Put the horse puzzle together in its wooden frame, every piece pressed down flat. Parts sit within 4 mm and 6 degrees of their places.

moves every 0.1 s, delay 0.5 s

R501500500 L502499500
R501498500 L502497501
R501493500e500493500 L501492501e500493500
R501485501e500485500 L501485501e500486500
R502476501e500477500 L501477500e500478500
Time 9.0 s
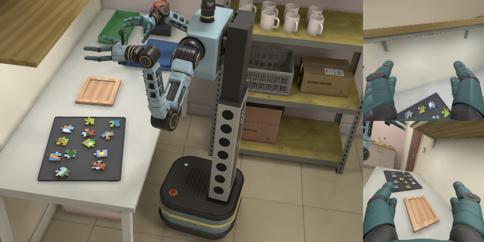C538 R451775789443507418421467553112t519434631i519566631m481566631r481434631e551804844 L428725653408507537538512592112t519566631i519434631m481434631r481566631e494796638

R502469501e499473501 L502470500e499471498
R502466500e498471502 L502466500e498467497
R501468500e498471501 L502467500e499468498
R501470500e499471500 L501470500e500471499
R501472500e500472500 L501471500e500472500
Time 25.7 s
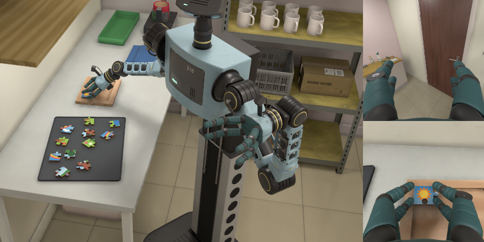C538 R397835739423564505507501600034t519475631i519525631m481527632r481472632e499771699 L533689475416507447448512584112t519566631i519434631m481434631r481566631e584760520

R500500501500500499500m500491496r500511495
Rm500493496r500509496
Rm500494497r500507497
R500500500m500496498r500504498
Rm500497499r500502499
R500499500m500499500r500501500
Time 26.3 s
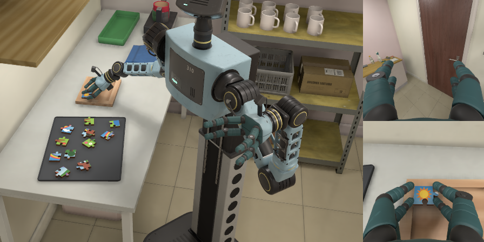C538 R397835739423564505507501600038t519472631i519527631m481527631r481473631e499771699 L533689475416507447448512584112t519566631i519434631m481434631r481566631e584760520

Rm500500501r500499500
R500499500m500502501r500497501
R500499500m500503501r500495501
Rm500505501r500494501
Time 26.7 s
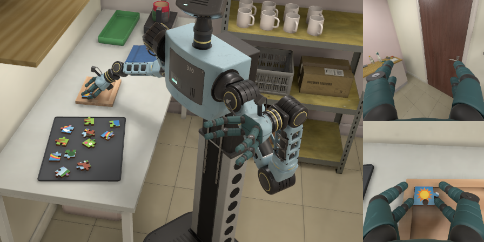C538 R397835739424565505507501600059t519462631i519537631m481529629r481473629e499771699 L533689475416507447448512584112t519566631i519434631m481434631r481566631e584760520

Rm500506501r500493501
Rm500506500
Rm500504500
R500498500r500498500
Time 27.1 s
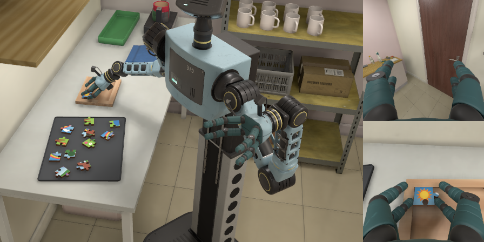C538 R397835739424565505507501600059t519462631i519538631m481530630r481471630e499771699 L533689475416507447448512584112t519566631i519434631m481434631r481566631e584760520

R500496500
R499494505501500500500
R498493513502500500500
R496495521504500499500
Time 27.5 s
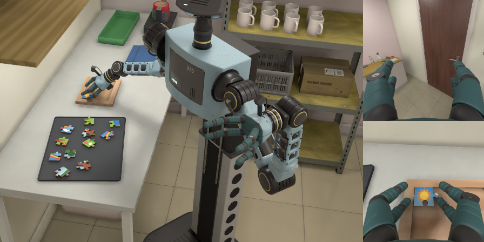C538 R397835739424565505507501600059t519462631i519538631m481536631r481464631e499771699 L533689475416507447448512584112t519566631i519434631m481434631r481566631e584760520

R495498526505500499500
R495502523
R496505515503500500500
R498506507
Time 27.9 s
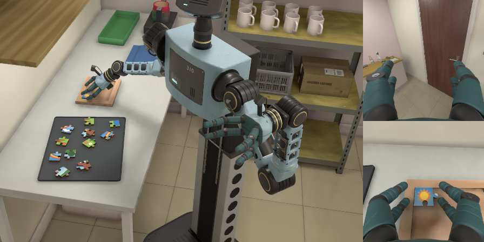C538 R397834740424565505507500600059t519462631i519538631m481538631r481462631e499770699 L533689475416507447448512584112t519566631i519434631m481434631r481566631e584760520

hold
hold
hold
hold
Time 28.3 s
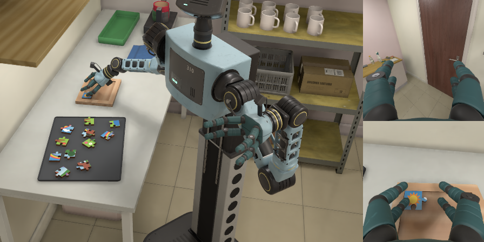C538 R395833747424565508506496600059t519462631i519538631m481538631r481462631e495769702 L533689475416507447448512584112t519566631i519434631m481434631r481566631e584760520

R500502500
R500501500r500499501
R499501499
R499501498
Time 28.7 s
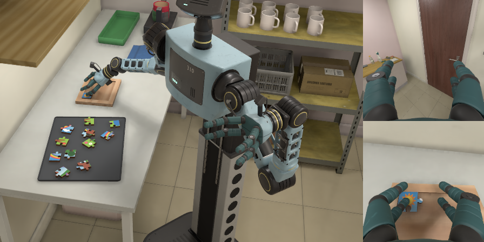C538 R395834748424565508506495600059t519462631i519538631m481538631r481462631e493770702 L534690475416507447448512584112t519566631i519434631m481434631r481566631e584760520

hold
R499501498500500500500
R499497499497500500500
R500493500494500500500
R499489498495498500500r500499500
R499487495497496501500
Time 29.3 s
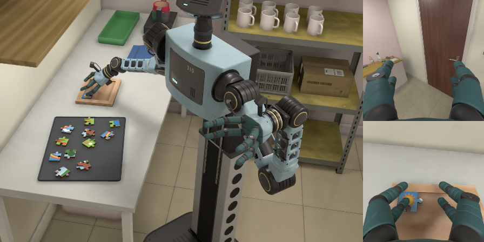C538 R395834748424565508507495600059t519462631i519538631m481538631r481462631e493770702 L534690475416507447448512584112t519566631i519434631m481434631r481566631e584760520

R498487488499493501500
R497488481499489501500r500500499
R495490472500484501500
R494492466500480501500
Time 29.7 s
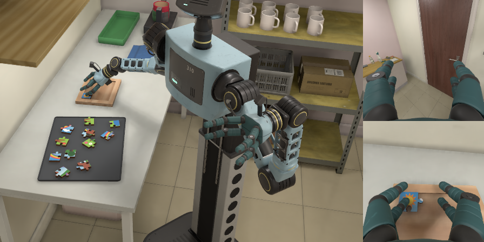C538 R394833748424565507506497600059t519462631i519538631m481538631r481462632e493769702 L533689475416507447448512584112t519566631i519434631m481434631r481566631e584760520

R493494461500477501500
R492495460499476501500
R492497459499476501500
R492498459499476501500
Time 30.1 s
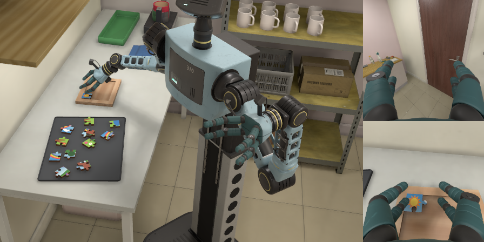C538 R394829745424565500500500600059t519462631i519538631m481538631r481461631e495768703 L533689475416507447448512584112t519566631i519434631m481434631r481566631e584760520

R492499459499476502500
R492500459499476501500
R493500459499476501500
R492500459499475501500
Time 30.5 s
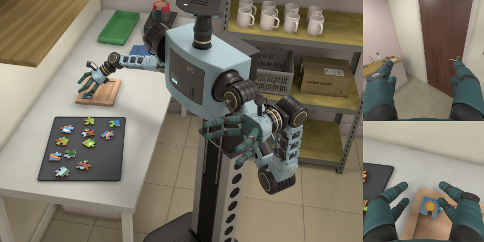C538 R392827733425564482477500597059t519462631i519538631m481538631r481462631e495768703 L533689475416507447448512584112t519566631i519434631m481434631r481566631e584760520

R493500460499476501500
R492499460499476501500
R493499460499476501500
R492499460499476501500
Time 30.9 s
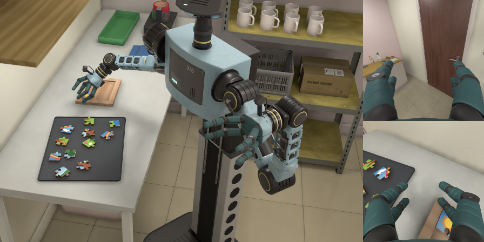C538 R390826719432563463452500588059t519462631i519538631m481538631r481462631e491769704 L533689475416507447448512584112t519566631i519434631m481434631r481566631e584760520

R493501460499476500500
R493503460498476500500
R492505459498476500500
R492507460498476500500
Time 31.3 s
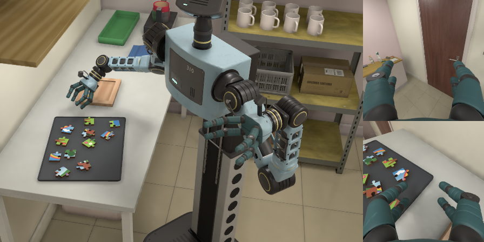C538 R388827705443562445430500572059t519462631i519538631m481538631r481461631e485769704 L533689475416507447448512584112t519566631i519434631m481434631r481566631e584760520

R493509465499479500500
R495510471499482500500
R496510480500487500500
R498509487500491501500
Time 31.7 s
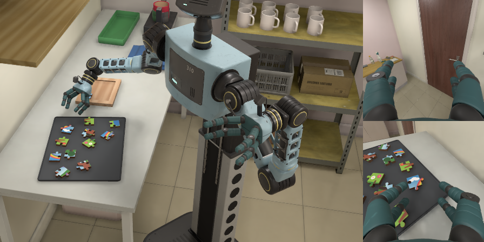C538 R387827691460561431414500551059t519462631i519538631m481538631r481462631e476768703 L533689475416507447448512584112t519566631i519434631m481434631r481566631e584760520

R499506493
hold
hold
hold
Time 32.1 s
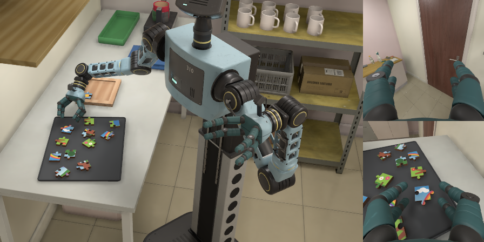C538 R385830679478559423404501528059t519462631i519538631m481538631r481462631e465768700 L533690475416507447448512584112t519566631i519434631m481434631r481566631e584760520

R501506500i500499500m500499500r500501500
R501512501500500499500t500504500i500493500m500493500r500507500
R501516501t500503500i500497500m500497500r500504500
R500515501t500506500i500492500m500492500r500508500
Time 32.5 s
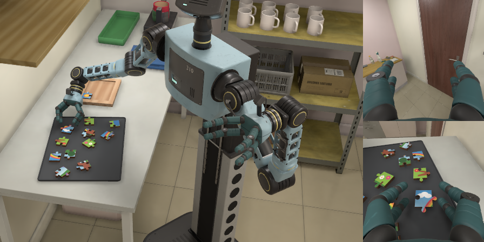C538 R385832675483559421402500521059t519462631i519538631m481538631r481462631e460768697 L533690475416507447448512584112t519566631i519434631m481434631r481566631e584760520

R501513500t500501500i500501500m500501500r500500501
R501509500m500501500r500499500
R501505500
Rt500499500
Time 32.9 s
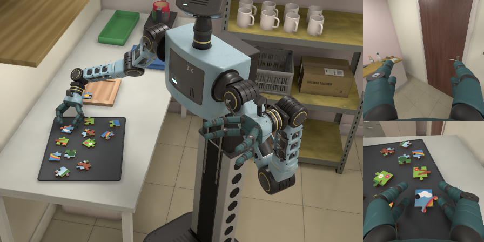C538 R385834675484559421402500521055t519464631i519535631m481535631r481464631e459768697 L533690475416507447448512584112t519566631i519434631m481434631r481566631e584760520

hold
hold
Rm500501500
hold
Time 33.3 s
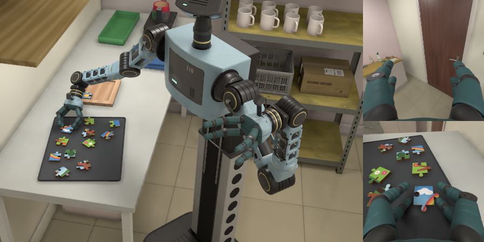C538 R385838675484559421402501521051t519466631i519534631m481534631r481466631e455767694 L533690475416507447448512584112t519566631i519434631m481434631r481566631e584760520

Rt500505500i500495500m500495500r500505500
hold
Rt500505500i500495500r500505500
Rt500505500i500495500m500495500r500505500
Rt500504500i500495500m500495500r500505500
Rt500503500
Rm500499500r500500501
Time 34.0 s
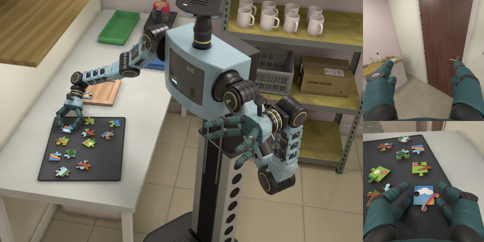C538 R385839675484559421402500520052t519466631i519534631m481534631r481466631e454767694 L533690475416507447448512584112t519566631i519434631m481434631r481566631e584760520

Rt500503499i500496499m500494499r500505499
Rt500507498i500489497m500487497r500512497
Rt500512497i500483495m500480495r500519495
R501498500m500480495r500519494
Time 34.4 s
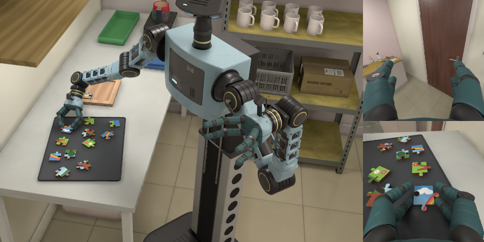C538 R385838676484559421402500521039t519473631i519528631m481530631r481471631e454767694 L533690475416507447448512584112t519566631i519434631m481434631r481566631e584760520

R501493500t500494502i500508503m500495501r500501501
R501487502500501500500i500513504
R502481504500502500500m500494500
R503478509500505500500m500493499
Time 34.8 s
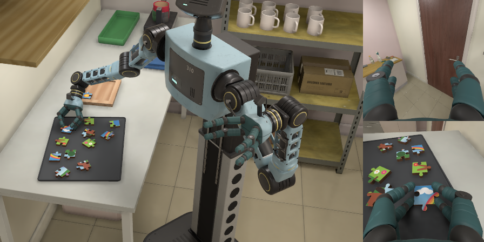C538 R385838676484559421402500521026t519479630i519520629m481530631r481473631e454767694 L533690475416507447448512584112t519566631i519434631m481434631r481566631e584760520

R505478516499509500500m500493499r500505499
R507480524499514501500r500506499e534499518
R509483532499519501500m500493498r500507498e538499517
R511487538500522501500e540500515
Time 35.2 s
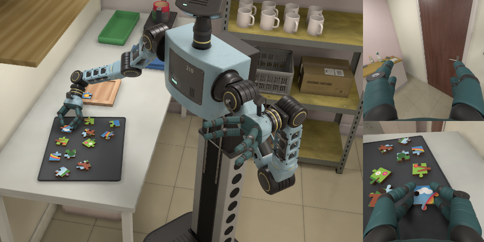C538 R385836676483559421402501521029t519477631i519522631m481529632r481472632e456767695 L533690475416507447448512584112t519566631i519434631m481434631r481566631e584760520

R511490541500523500500m500492498r500508498
R511493542500524500500
R511495542500524500500m500491498r500509498
R511498542500525500500
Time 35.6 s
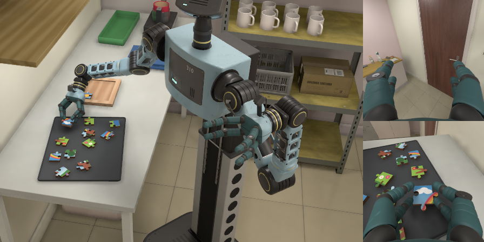C538 R386830681475559423405501531034t519475631i519525631m481528632r481471632e465768700 L533690475416507447448512584112t519566631i519434631m481434631r481566631e584760520

R511499542500525501500m500490498r500510498
R511500542500525501500r500511498
R511500542500524501500
R511500542500524500500m500489497r500512497
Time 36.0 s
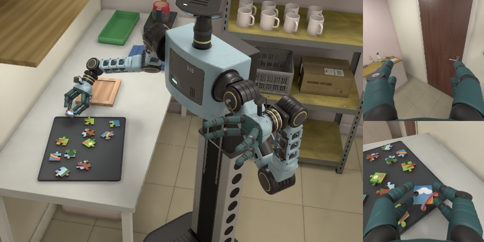C538 R388826694456559432416501555034t519475631i519525631m481528632r481471632e477768704 L533689475416507447448512584112t519566631i519434631m481434631r481566631e584760520

R511500542500524500500
R511500542500525500500m500488497r500513497
R511500542500525500500
R511501542500525500500m500487497r500513497
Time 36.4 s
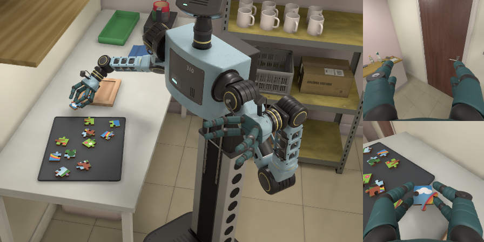C538 R391826708439559447434500575034t519475631i519525631m481528632r481472631e487768704 L533689475416507447448512584112t519566631i519434631m481434631r481566631e584760520

R511502542500524500500r500514497
R511504541501524500500m500486497
R510507541501524500500
R510508539501523500500r500515497
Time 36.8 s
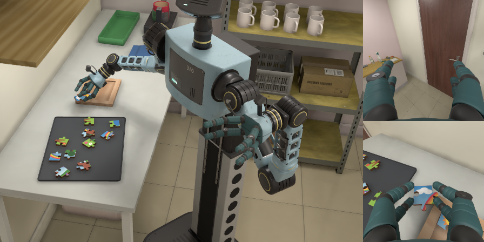C538 R393826723427559465457501590034t519475631i519525631m481528631r481472631e493769703 L533689475416507447448512584112t519566631i519434631m481434631r481566631e584760520

R508509534500520500500m500485496
R506510526500516500500r500516496
R504510518500511500500m500484496
R503508511501507500500
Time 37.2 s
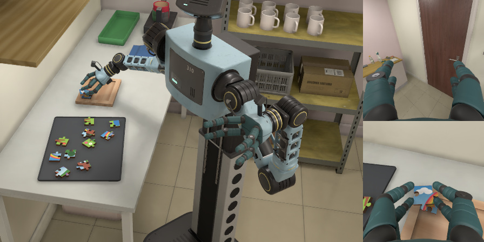C538 R396827737421559485482501598034t519475631i519525631m481528631r481472631e497769702 L533689475416507447448512584112t519566631i519434631m481434631r481566631e584760520

Rm500483496
Rm500483495r500517495
R500500500500501500500m500482495
R500500500r500518495
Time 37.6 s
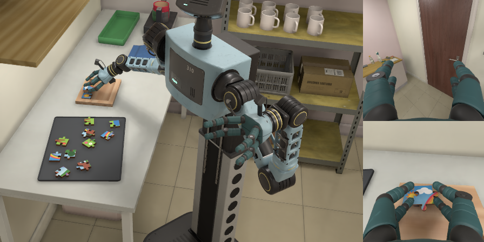C538 R398830748419559503504501600034t519475631i519525631m481528631r481473631e497770701 L533689475416507447448512584112t519566631i519434631m481434631r481566631e584760520

Rm500481495
hold
Rr500518495
Rm500480494r500519495
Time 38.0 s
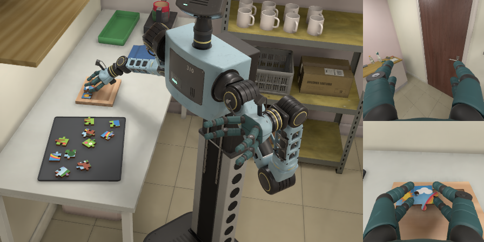C538 R399832750420559507508500600034t519475631i519525631m481528631r481473631e497770700 L533689475416507447448512584112t519566631i519434631m481434631r481566631e584760520

hold
Rm500479494
Rr500520494
R499500500500500498500
R497502500499502492500m500478493
R496502500499503489500r500521494e500485518
R496503500500503491500e499487516
R498503500m500477493
R499503500r500522493
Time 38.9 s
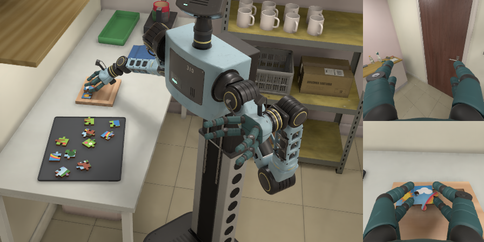C538 R399832750420559507509500600034t519475631i519525631m481528631r481473631e497770700 L533689475416507447448512584112t519566631i519434631m481434631r481566631e584760520

R500503500
R500504500m500476492
R500504500r500523493
hold
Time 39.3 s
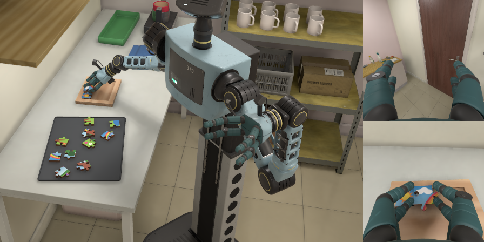C538 R398833750426567509512500599034t519475631i519525631m481528631r481473631e496767704 L533689475416507447448512584112t519566631i519434631m481434631r481566631e584760520

Rm500475492
hold
Rr500524492
Rm500474491
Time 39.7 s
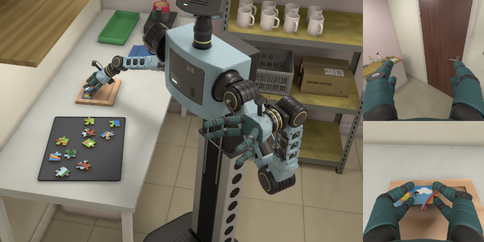C538 R398834750426567509512499599034t519475631i519525631m481527631r481473631e496767705 L533689475416507447448512584112t519566631i519434631m481434631r481566631e584760520

hold
Rr500525492
Rm500473491
hold
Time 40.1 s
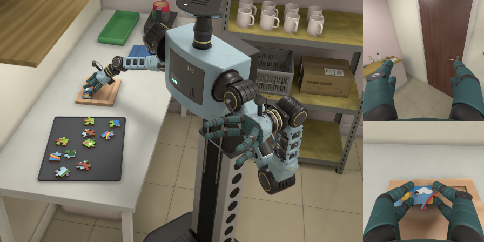C538 R398834750426567509512499599034t519475631i519525631m481527631r481473631e495767705 L533689475416507447448512584112t519566631i519434631m481434631r481566631e584760520

Rt500497500i500503500m500475491r500523492
Rt500487500i500513500m500486495r500513495
R500500500500500499500m500488495r500511496
Rm500490496r500509496
Rm500491497r500508497
Rm500493498r500506498
Rm500495499r500504499
R500499500m500497499r500502499
Rm500499500r500501500
Rm500501500r500499500
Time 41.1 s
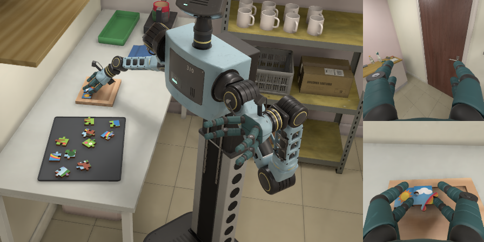C538 R398834750427567509512499599057t519463631i519536631m481527630r481472630e495767705 L533689475416507447448512584112t519566631i519434631m481434631r481566631e584760520

R500499500m500503500r500498501
Rm500504500r500496501
Rm500506501r500494501
Rm500507501r500494501
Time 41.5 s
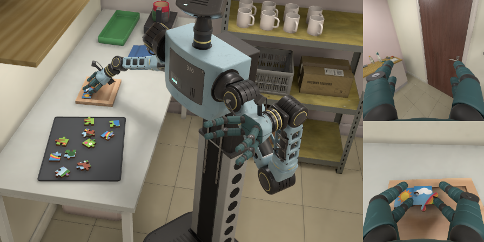C538 R398834750427568509512499599060t519462631i519538631m481528630r481471630e495767705 L533689475416507447448512584112t519566631i519434631m481434631r481566631e584760520

Rm500506501r500495500
R500499503
R498497510501500499500r500498500
R496495519502500499500
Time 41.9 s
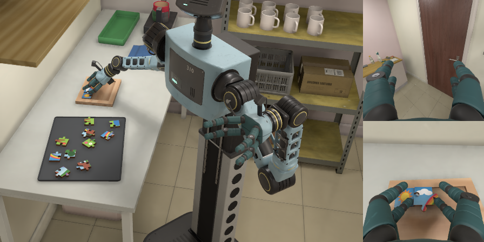C538 R398834750427568509512499599060t519462631i519538631m481531630r481469630e495767705 L533689475416507447448512584112t519566631i519434631m481434631r481566631e584760520

R495497525503500499500
R495500525504500500500
R497505518
R498508509
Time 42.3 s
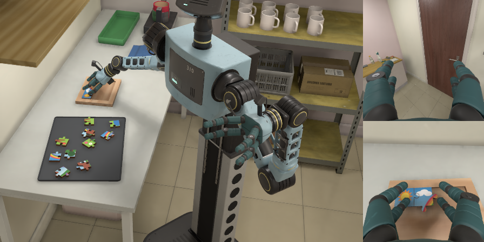C538 R398834750427568509512499599060t519462631i519538631m481537631r481463631e495767705 L533689475416507447448512584112t519566631i519434631m481434631r481566631e584760520

hold
hold
hold
hold
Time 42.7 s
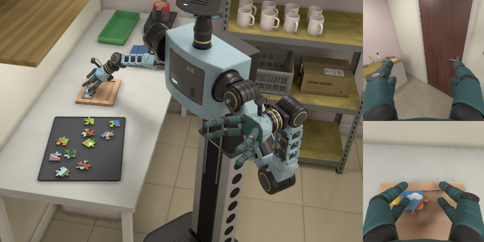C538 R396833757427568511512497599060t519462631i519538631m481538631r481462631e490766707 L533689475416507447448512584112t519566631i519434631m481434631r481566631e584760520

R501498501497500499500
R501492501495500500500
R500488498495499500500
R499485492497497501500
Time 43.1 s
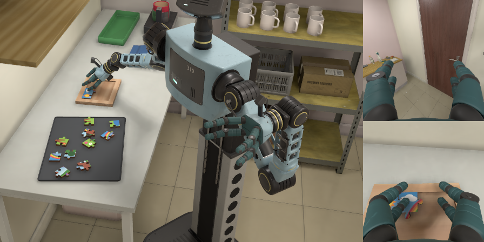C538 R395834759427567512512495599060t519462631i519538631m481538631r481462631e487766707 L534690474416507447448512584112t519566631i519434631m481434631r481566631e584760520

R500486482499493501500
R499488472500489501500
R498490460500483501500
R497492450500479502500
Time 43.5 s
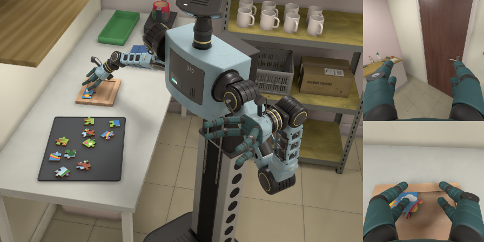C538 R395833759427568509512499599060t519462631i519538631m481538631r481462631e488766707 L533689475416507447448512584112t519566631i519434631m481434631r481566631e584760520

R497494443500477502500
R497495440500476502500
R497497439499475502500
R497498439499475502500
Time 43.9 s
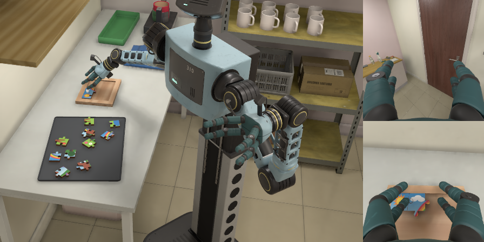C538 R395829753426568503504500600060t519462631i519538631m481538631r481462631e491765708 L533689475416507447448512584112t519566631i519434631m481434631r481566631e584760520

R497499439498475503500
R497500440498475502500
R496500440498474502500
R496500440498474502500e493501501
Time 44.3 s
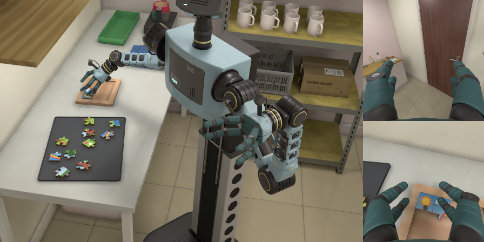C538 R395827735427566485479500598060t519462631i519538631m481538631r481462631e496766706 L533689475416507447448512584112t519566631i519434631m481434631r481566631e584760520

R496500440498475502500
R497500440498475502500
R497499440498475502500
R497499440498475502500
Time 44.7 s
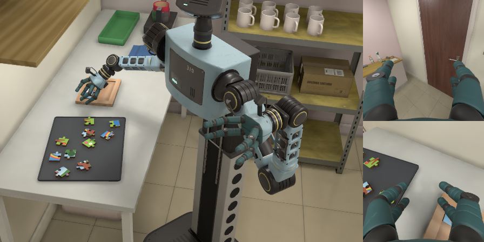C538 R395826715432564465454500589060t519462631i519538631m481538631r481462631e498767704 L533689475416507447448512584112t519566631i519434631m481434631r481566631e584760520

R496499440498475501500
R496500440498475501500
R496500441498475501500
R497500441498475501500
